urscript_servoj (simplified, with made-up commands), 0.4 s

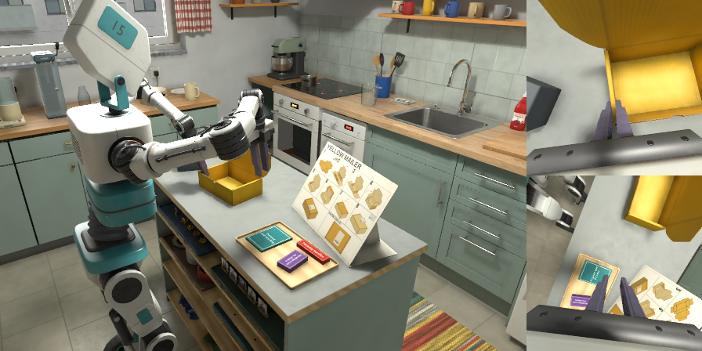R joints 122 52 -106 105 -75 87 -56, 469 -244 240, 15 2 -99, 94 30 15, 28. L joints 107 46 -122 121 -109 66 89, 452 204 58, 30 4 -95, 15 -99 0, 9. Torso joints 398. Base. Camera -203 -1300 808, 49 76 -43, 84 -54 0
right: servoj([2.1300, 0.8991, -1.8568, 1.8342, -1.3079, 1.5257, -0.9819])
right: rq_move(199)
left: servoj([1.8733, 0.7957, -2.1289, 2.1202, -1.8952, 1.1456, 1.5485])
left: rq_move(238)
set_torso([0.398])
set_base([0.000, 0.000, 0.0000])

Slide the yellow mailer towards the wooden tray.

right: servoj([2.0545, 0.9763, -1.8517, 1.8327, -1.3367, 1.5503, -1.5803])
right: rq_move(165)
left: servoj([1.8650, 0.6985, -2.1123, 2.3000, -1.9514, 1.2197, 1.8189])
left: rq_move(255)
set_base([0.000, 0.000, -0.0002])
